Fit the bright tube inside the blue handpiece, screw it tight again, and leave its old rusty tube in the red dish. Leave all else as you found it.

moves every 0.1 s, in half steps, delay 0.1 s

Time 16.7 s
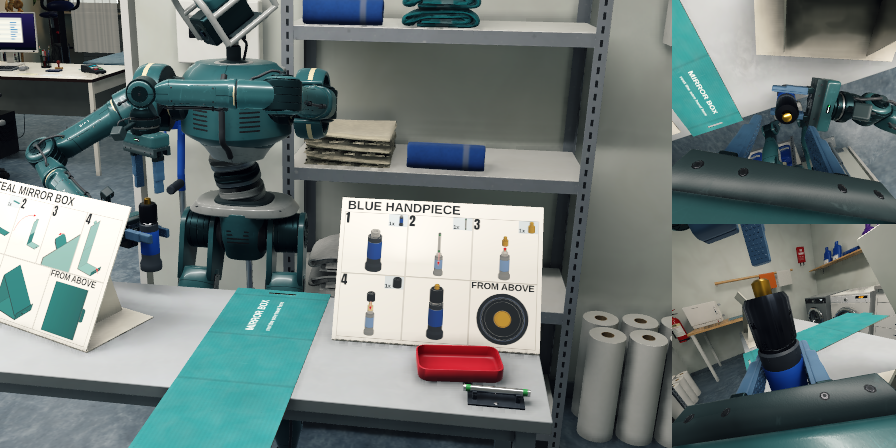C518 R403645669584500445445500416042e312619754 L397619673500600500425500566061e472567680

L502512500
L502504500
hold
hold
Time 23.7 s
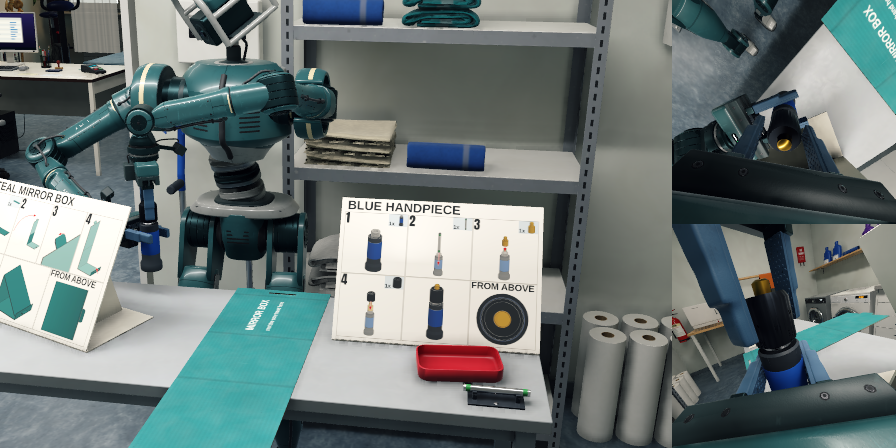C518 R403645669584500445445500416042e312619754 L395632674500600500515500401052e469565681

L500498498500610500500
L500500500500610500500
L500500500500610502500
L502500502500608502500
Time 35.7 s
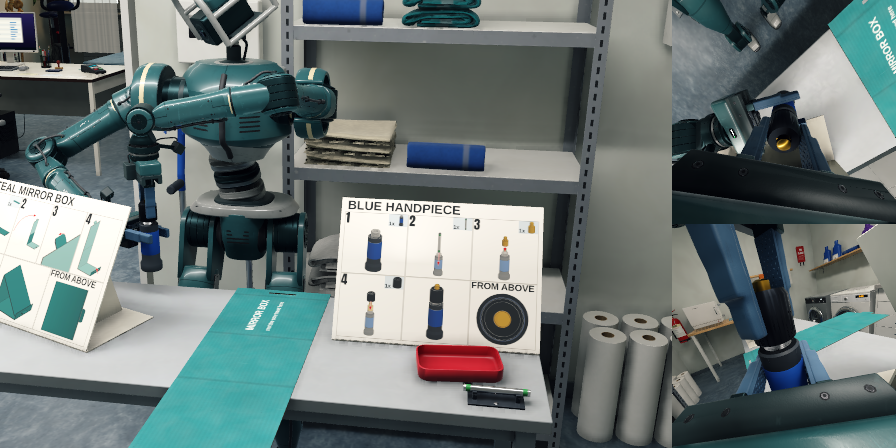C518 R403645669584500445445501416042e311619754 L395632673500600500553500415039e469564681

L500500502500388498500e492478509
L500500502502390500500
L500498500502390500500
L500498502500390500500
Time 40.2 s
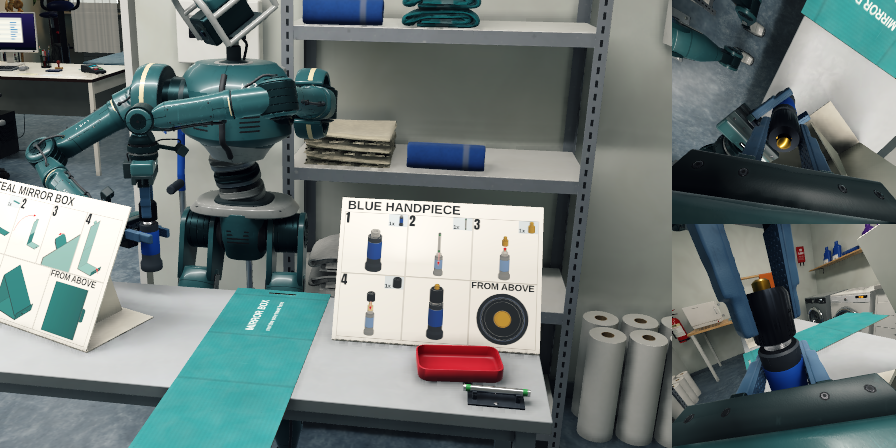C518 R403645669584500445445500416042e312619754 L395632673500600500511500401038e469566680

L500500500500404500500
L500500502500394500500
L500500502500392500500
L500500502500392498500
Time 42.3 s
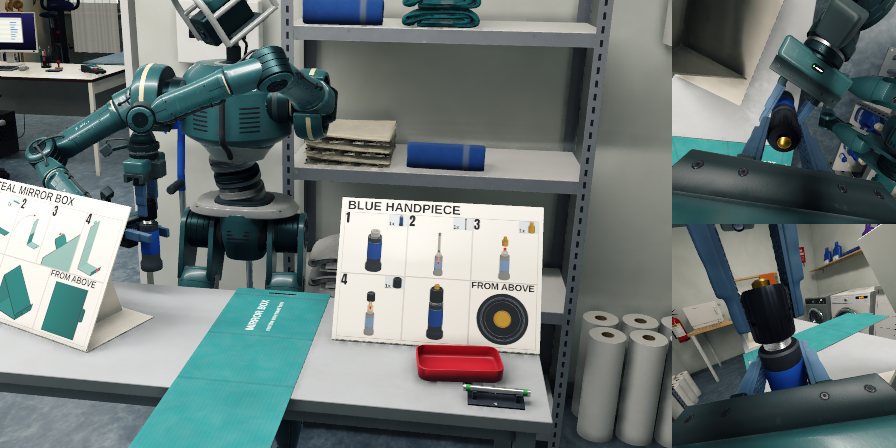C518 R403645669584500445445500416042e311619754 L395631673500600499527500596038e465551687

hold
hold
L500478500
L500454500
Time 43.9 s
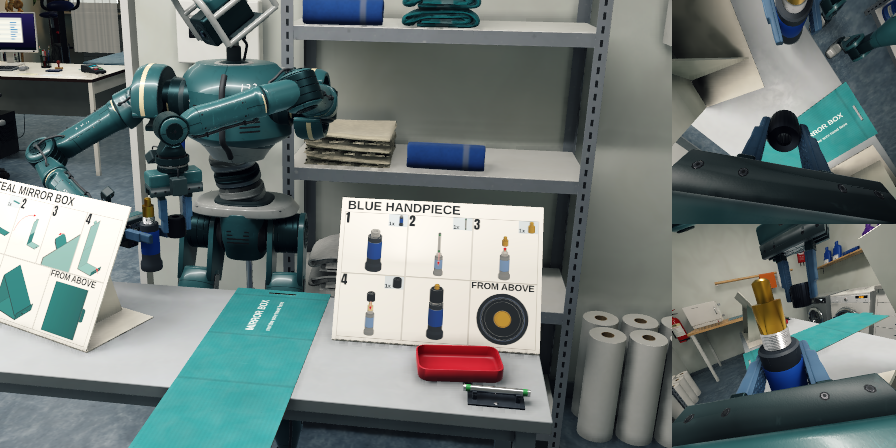C518 R403645669584500445445500416042e311619754 L418636642500600500589500545038e482565678

L519610475
L519610475
L516606479
L513602482
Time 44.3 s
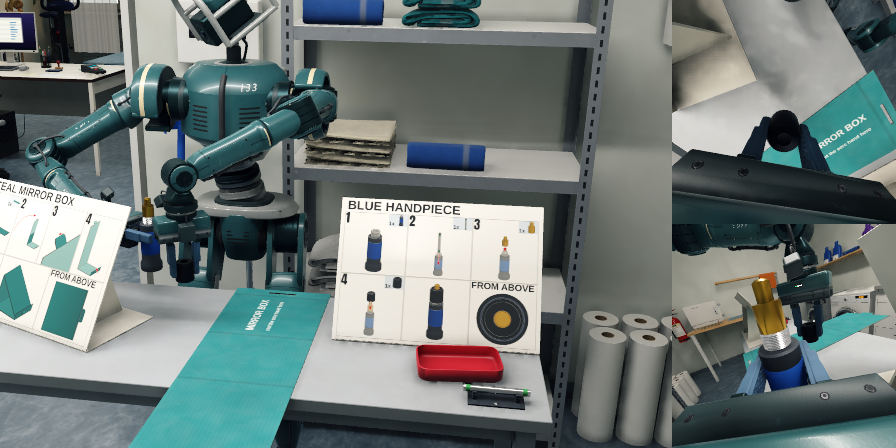C518 R403645669584500445445500416042e311619754 L422656637500600501589499545038e481575677

L508590489
L505576495
L502554498
L500534500
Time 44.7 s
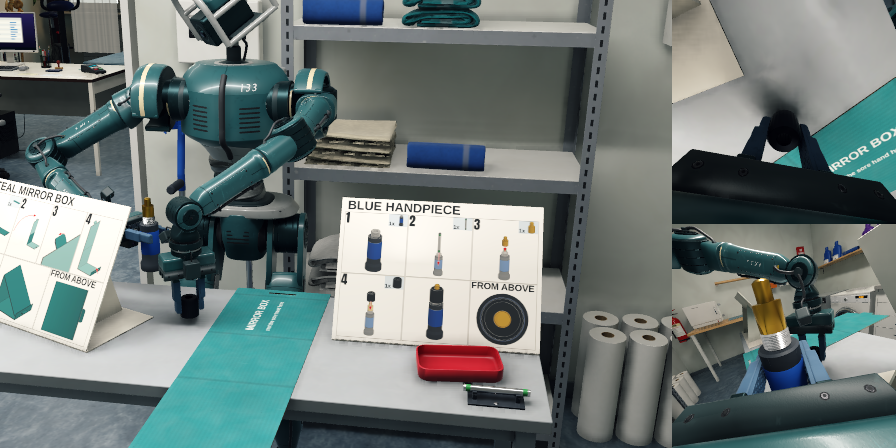C518 R403645669584500445445500416042e311619754 L423676635500600501589500545038e477590677

L500514500
hold
L502506502
hold
L502506502500500498516
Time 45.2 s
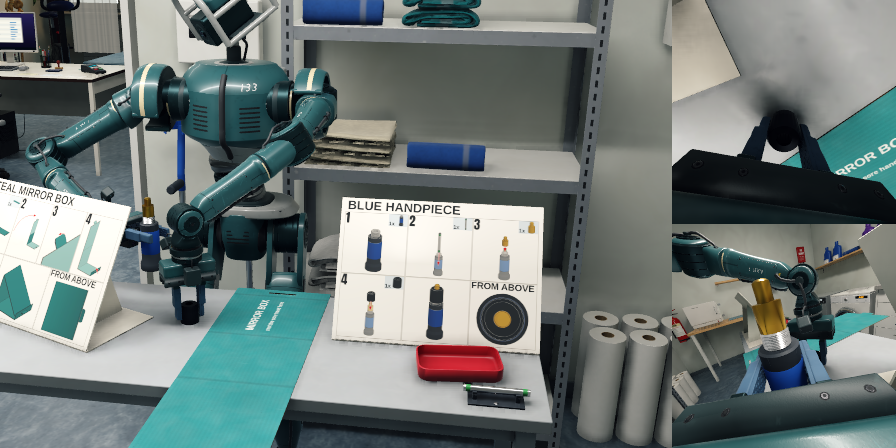C518 R403645669584500445445500416042e311619754 L423677635500600500589500545038e477591677

hold
hold
hold
L500492502
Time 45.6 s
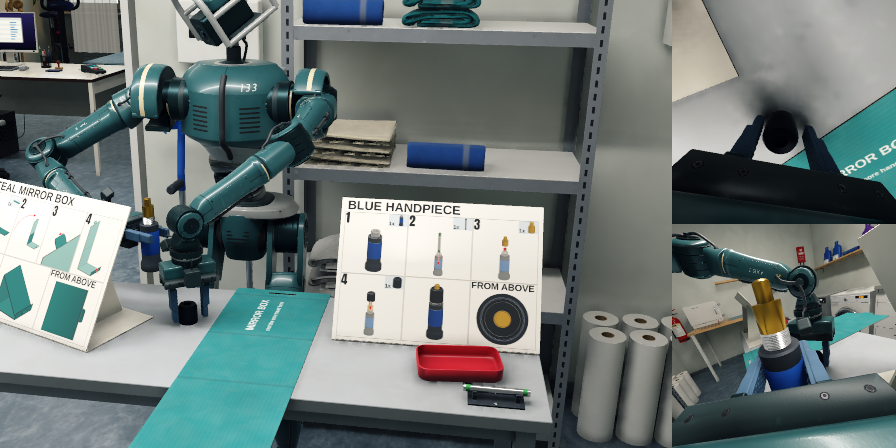C518 R403645669584500445445500416042e311619754 L423678635500600500590500545054e477591678

L500460502
L500424500500500502488
Re500498500 L498402502e519430495
L495400507500500500500
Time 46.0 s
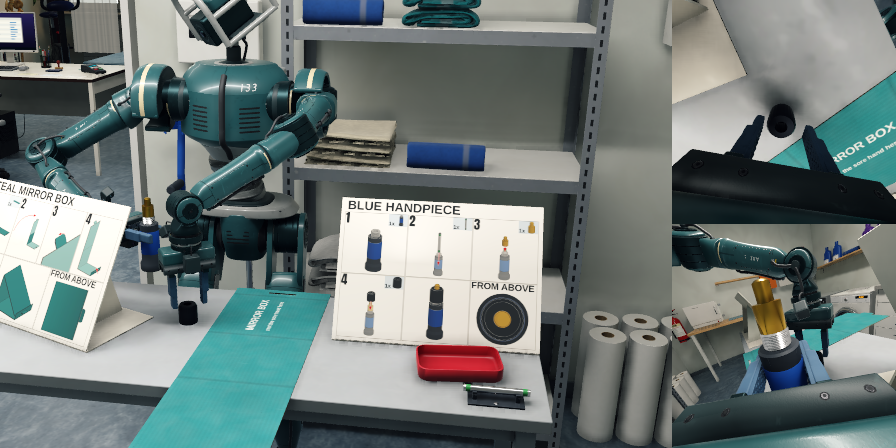C518 R403645669584500445445500416042e311619754 L423667635499600500590501545054e479586677

L489398514
L484396521
L481392525
L479392527
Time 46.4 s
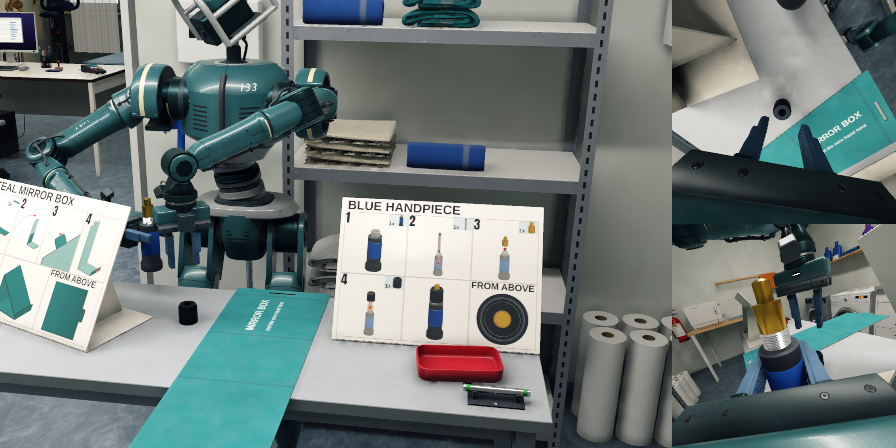C518 R403645669584500445445500416042e311619754 L421645639500600499590500545042e482572677

L479396529502502500500
L476402532502508500500
L473418538500520500500
L467436547500532500500
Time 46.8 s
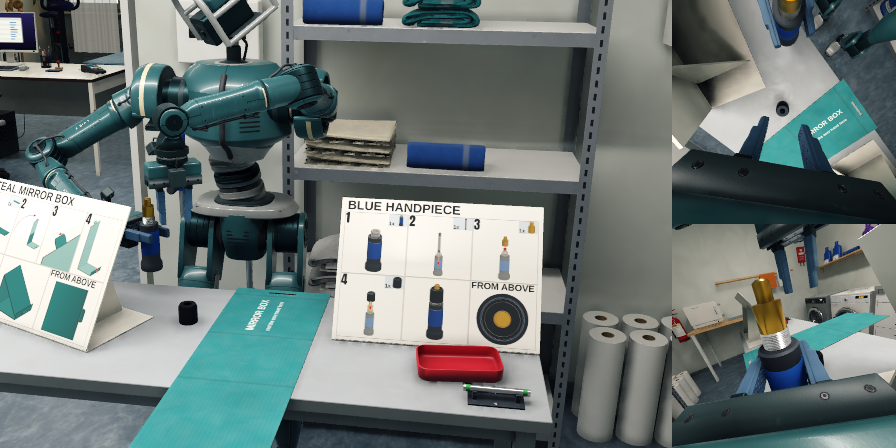C518 R403645669584500445445500416042e312619754 L415622646500600500592500538042e482557680

L459460556500550500500
L452478564500564500500
L448494572500576500500
L448502576500580500500
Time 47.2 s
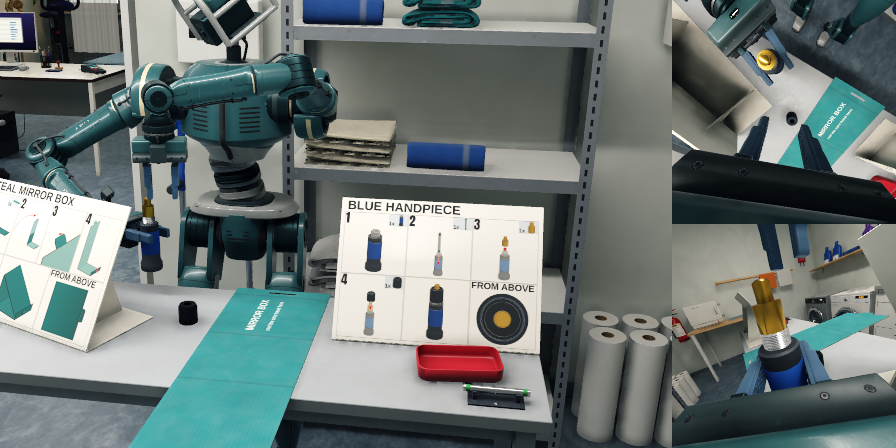C518 R403645669584500445445500416042e312619754 L405616659500600500600500496042e477555682

L451506570502574500500
L459504558500562500500
L473502540500544500500
L483502525500528500500
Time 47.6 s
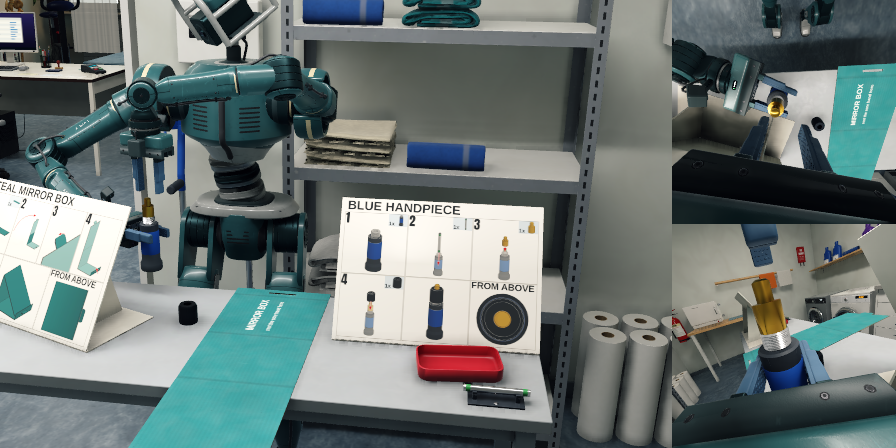C518 R403645669584500445445500416042e312619754 L397617671500600500589499454042e472556683

L492502513502516500500
L495500507
L498500502500502502500
L500500502
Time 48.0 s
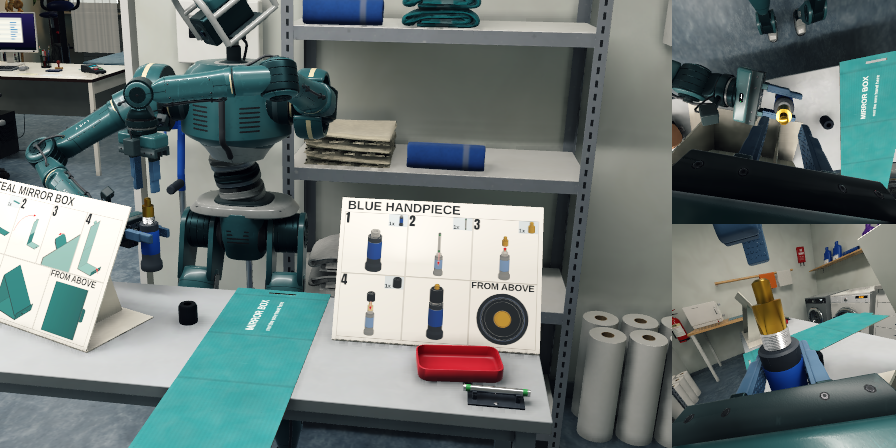C518 R403645669584500445445500416042e312619754 L395618673500600500584500445042e470556683

hold
hold
hold
L500520500
L500542500
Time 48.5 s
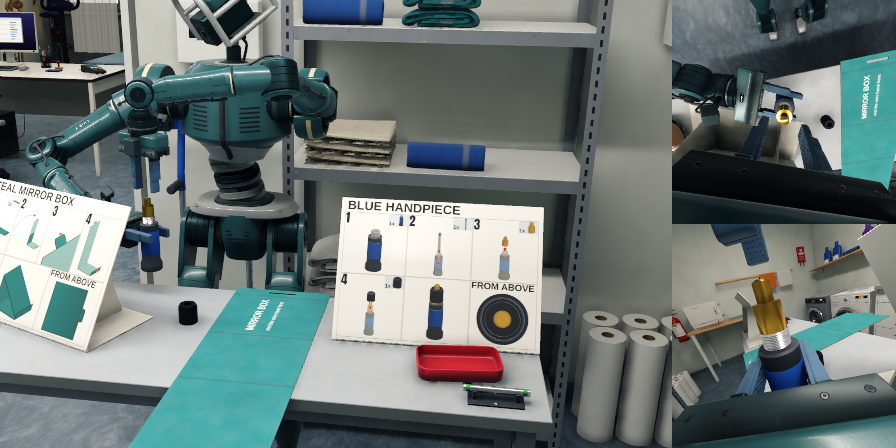C518 R403645669584500445445500416042e311619754 L395618673500600500584500445042e470556683

L500548500
L500540500
L500538500
L500534500
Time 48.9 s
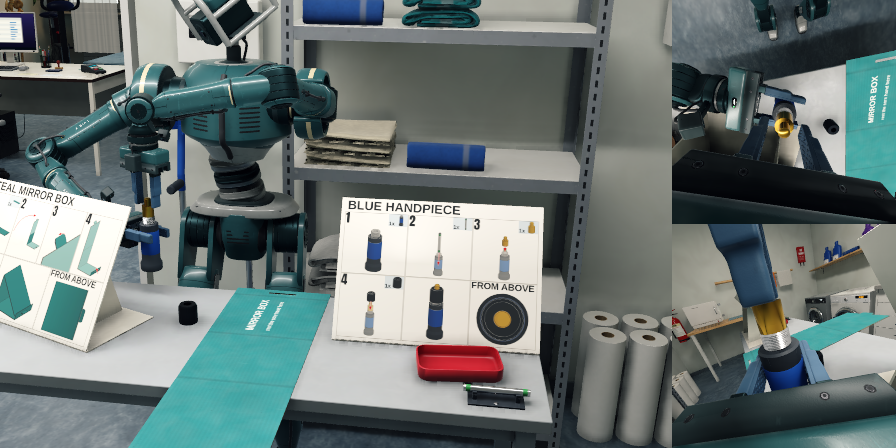C518 R403645669584500445445500416042e311619754 L395628673500600500584500445042e470561682

L500522500e498504500
hold
hold
L500498502500500500460
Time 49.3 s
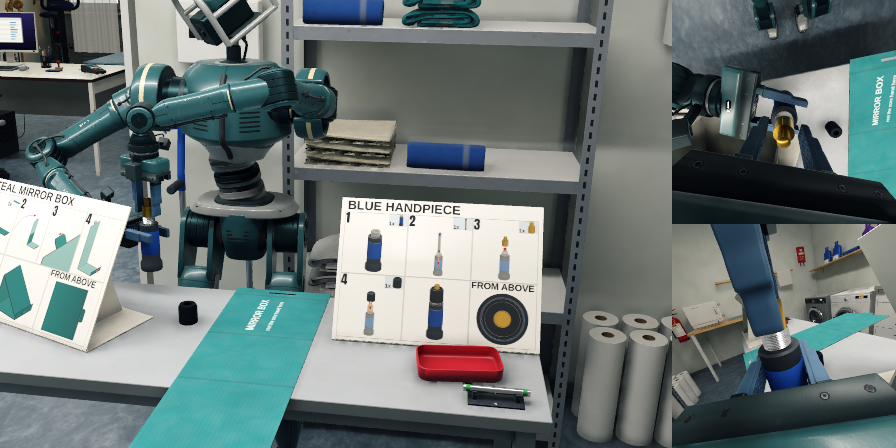C518 R403645669584500445445500416042e312619754 L395631673500600500584500445042e469562682

L500498502500500498460
L500500502500500498460
L500500500500500500467
hold
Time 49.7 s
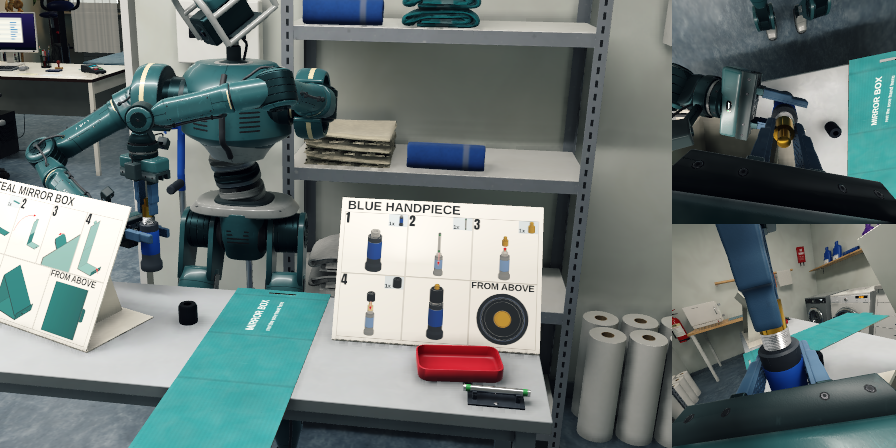C518 R403645669584500445445500416042e312619754 L395631673500600500584500445025e469562682

hold
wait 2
L500480502
L504460499500498500500
L524456490500478500500
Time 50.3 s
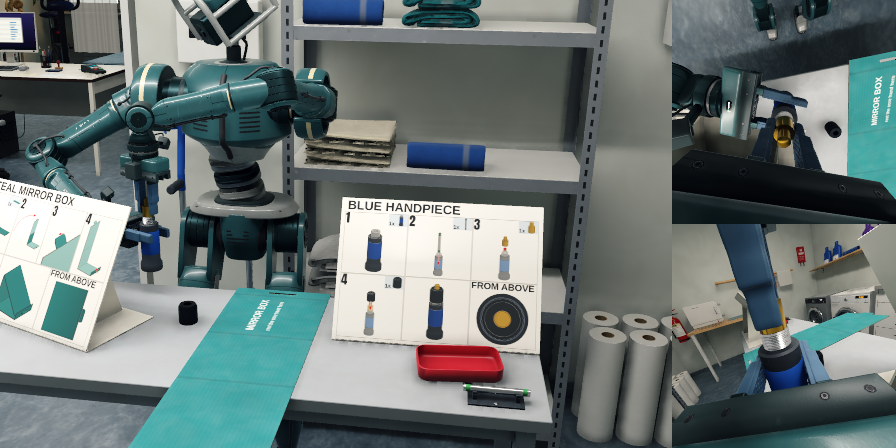C518 R403645669584500445445500416042e312619754 L395628673500600500584500445024e469560682

L549468478500454500500
L573486466500428500500
L591502459500412500500
L593516460500410498500
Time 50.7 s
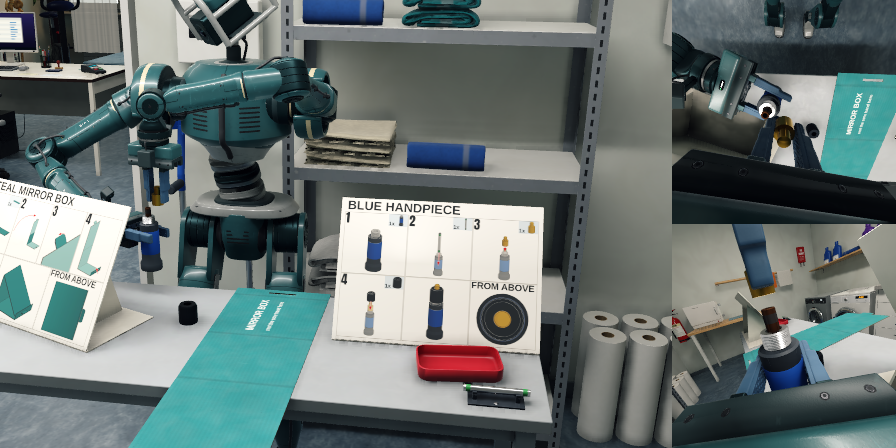C518 R403645669584500445445500416042e311619754 L404623669500600500596500473024e478556681

L586526463500418498500
L573544468500434498500
L558564474500450500500
L540584483500470500500e518528491
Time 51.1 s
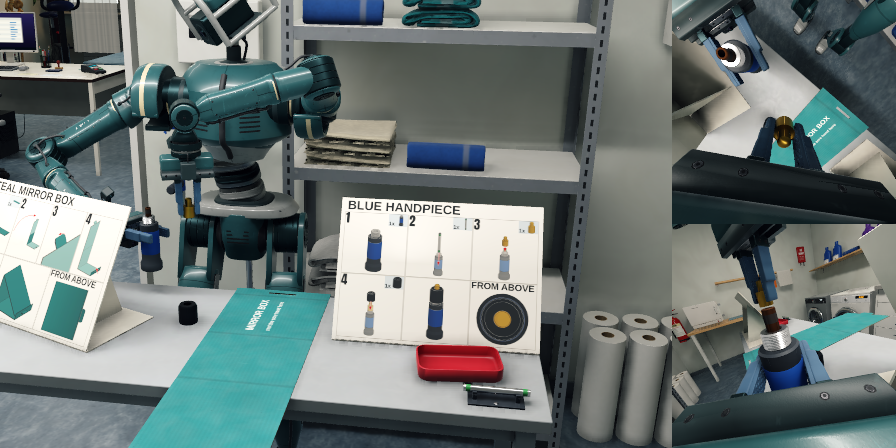C518 R403645669584500445445500416042e311619754 L422629661500600500595500531024e493555680

L524598490500486500500
L515608495
L513610494
L511606496
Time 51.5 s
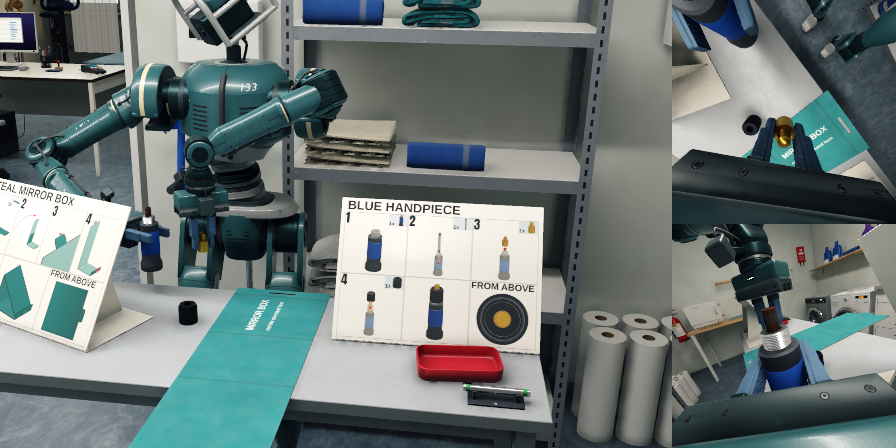C518 R403645669584500445445500416042e311619754 L429649658500600500589500545024e495564678

L509600496
L506588499
L504576501
L500552500
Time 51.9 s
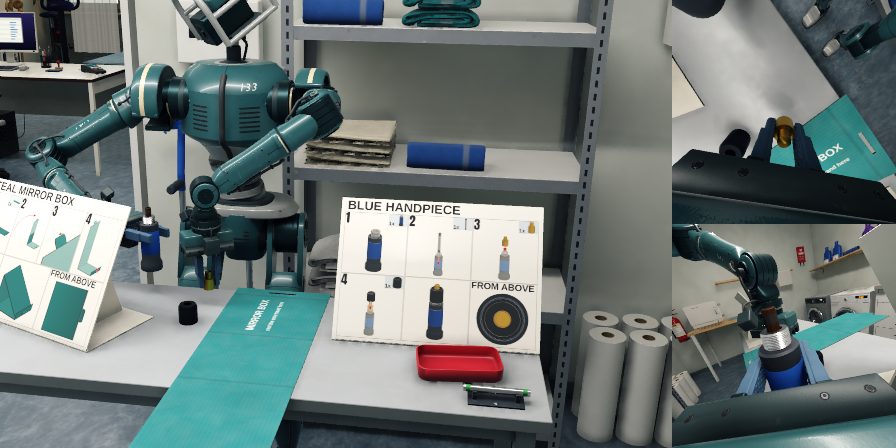C518 R403645669584500445445500416042e311619754 L431670658500600501590500544024e492576676

L500532500
L500514500
hold
hold
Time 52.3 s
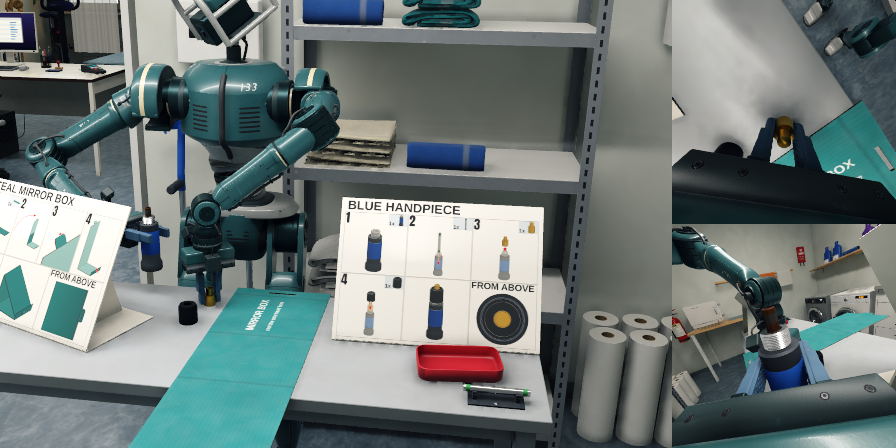C518 R403645669584500445445500416042e312619754 L431678657500600500590500544024e491581676

L500502500500500500515
hold
hold
hold
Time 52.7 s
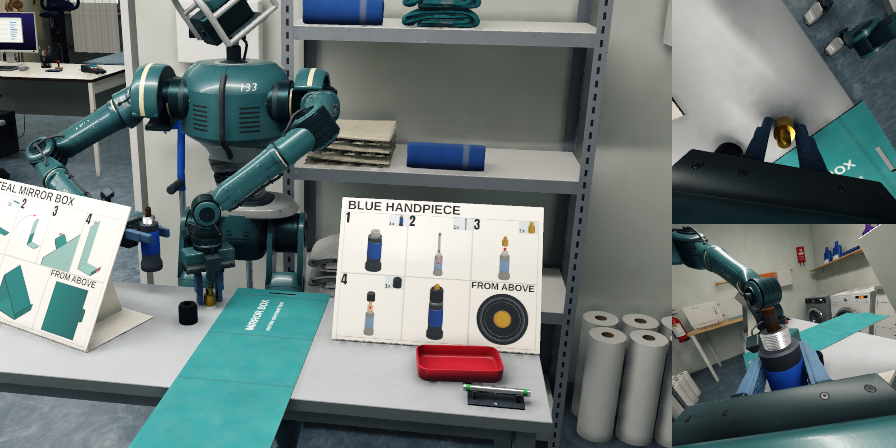C518 R403645669584500445445500416042e312619754 L431679657500600500590500544039e491582676

L500492502
L500458500
L500422500500502500496
L500410498496514497500
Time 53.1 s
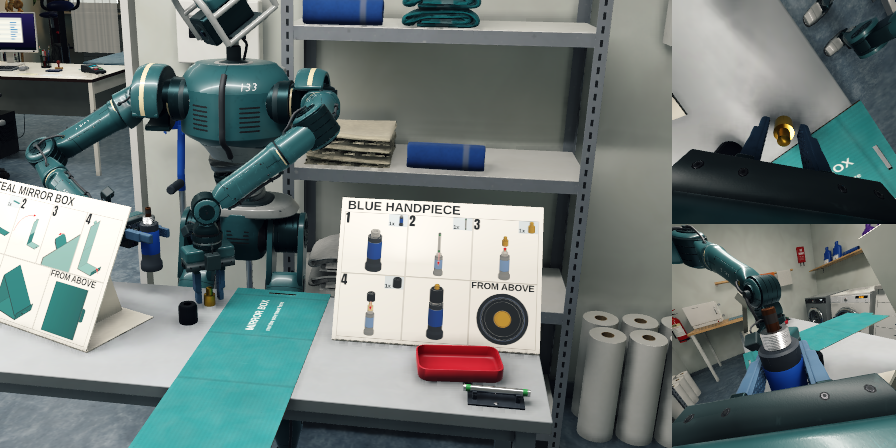C518 R403645669584500445445500416042e312619754 L430673657500600500590500544038e493576676

L500422498492532497500e505442507
L496438497489558496500e505454507
L495452495484580497500e511466506
L493462495480592500500e517470507
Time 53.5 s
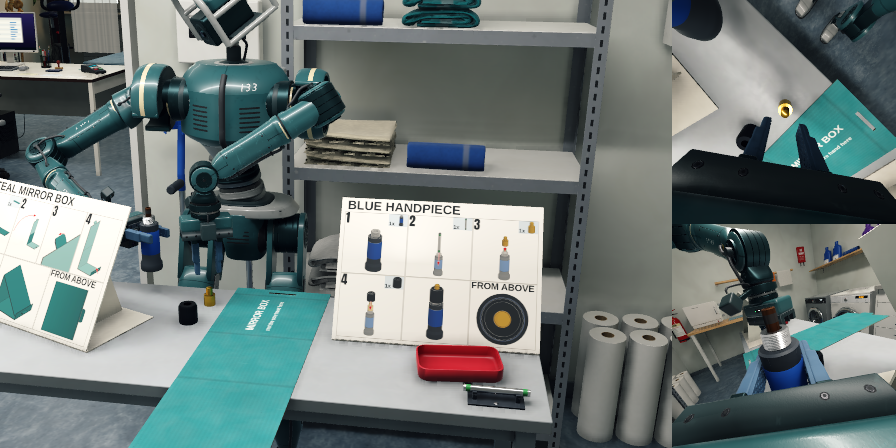C518 R403645669584500445445500416042e311619754 L430658657501600493599500515035e494567677

L491466494477596504500
L489466496478596508500
L487466496480594511500
L484468499481592517500
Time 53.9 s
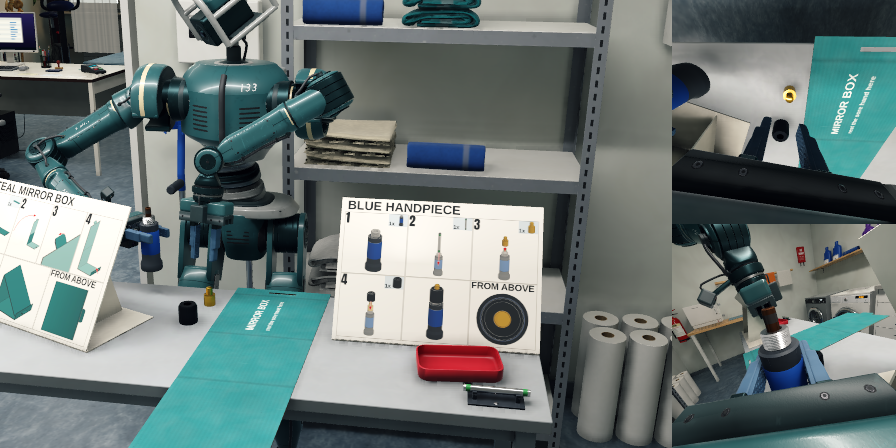C518 R403645669584500445445500416042e311619754 L428650656488597481585500448035e502563679

L481468503480588521500
L479470506483582527500e563516511
L474472508484576534500
L472474511487568540500
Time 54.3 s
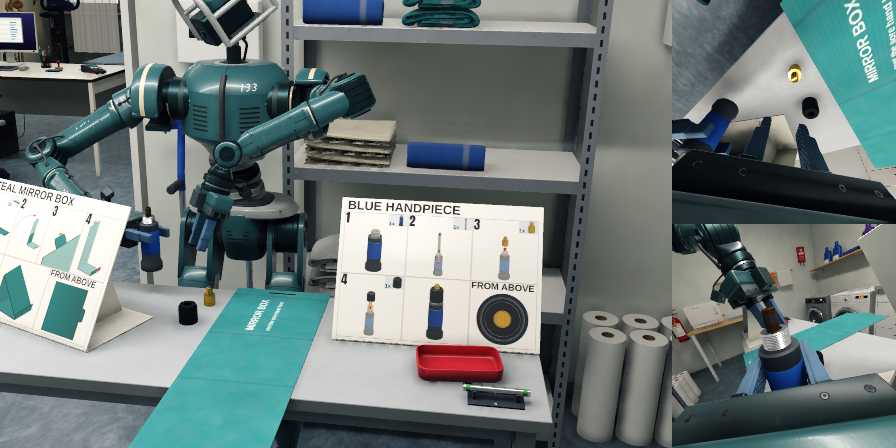C518 R403645669584500445445500416042e311619754 L424644656464592482544500410035e512565681

L469474515492562545500
L467474516497556550500
L464476518501552553500
L464478522504544558500
